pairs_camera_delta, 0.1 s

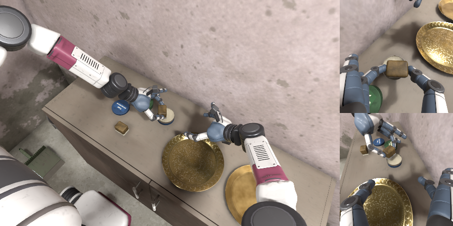R 105 43 824, -59 -13 80, 68 -61 41, 98, tips 0 -58 145, 23 100 131, 0 57 147, -23 102 130. L -37 -13 906, 67 35 66, 1 88 -48, 42, tips 0 32 145, 23 -88 141, 0 -28 146, -23 -83 143. Camera 837, 3 -54 -84

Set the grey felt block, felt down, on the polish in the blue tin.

R: position x=+0 y=+0 z=+0 grip=+1 thumb thumb_x=+0 thumb_y=+0 thumb_z=+0 index index_x=+0 index_y=+2 index_z=-2 middle middle_x=+0 middle_y=+0 middle_z=+0 ring ring_x=+0 ring_y=+0 ring_z=+0 | L: position x=+13 y=-4 z=+12 rotation rx=+0.1 ry=+0.1 rz=-0.2 grip=-15 thumb thumb_x=+0 thumb_y=-16 thumb_z=-4 index index_x=+0 index_y=+0 index_z=+0 middle middle_x=+0 middle_y=+22 middle_z=-7 ring ring_x=+0 ring_y=-5 ring_z=-3
